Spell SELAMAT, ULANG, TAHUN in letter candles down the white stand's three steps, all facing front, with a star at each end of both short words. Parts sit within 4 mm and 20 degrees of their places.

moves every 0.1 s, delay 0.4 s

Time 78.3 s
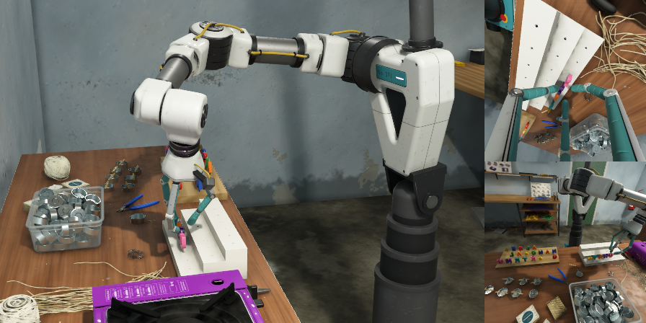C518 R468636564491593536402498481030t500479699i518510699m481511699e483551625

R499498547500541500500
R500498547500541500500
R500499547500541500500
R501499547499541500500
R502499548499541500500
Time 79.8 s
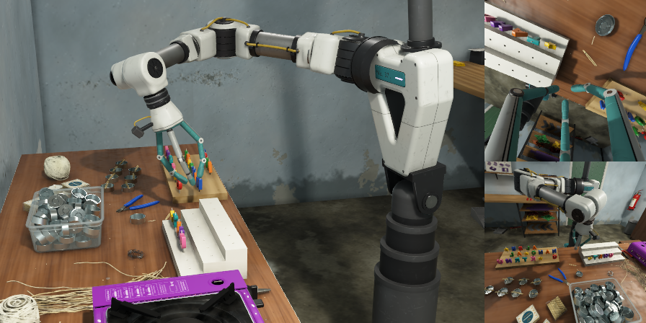C518 R470632621535594502494500600030t500479699i518510699m481511699e492555695

R507499544500541501500
R508500543500540500500
R507503541500538501500
R506507538500536501500
R506513527500529501500
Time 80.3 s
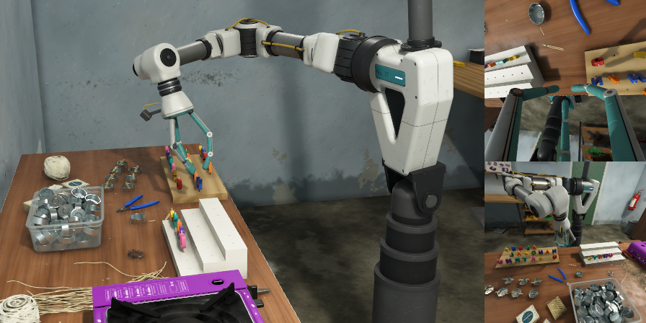C518 R472632639528594480552502585030t500479699i518510699m481511699e511558719

R504517514500522500500
R502515504501513500500
R502511500
R501505500
hold
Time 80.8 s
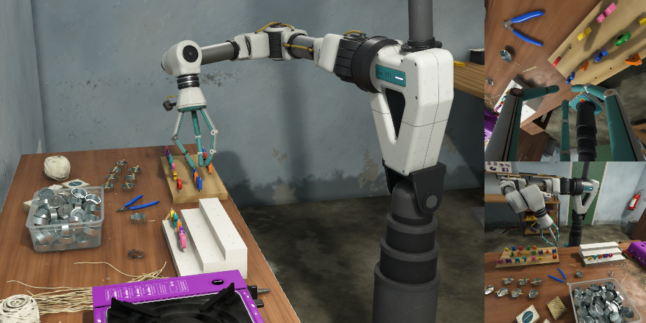C518 R473636656512594468591503542030t500479699i518510699m481511699e535564735

hold
hold
hold
hold
hold
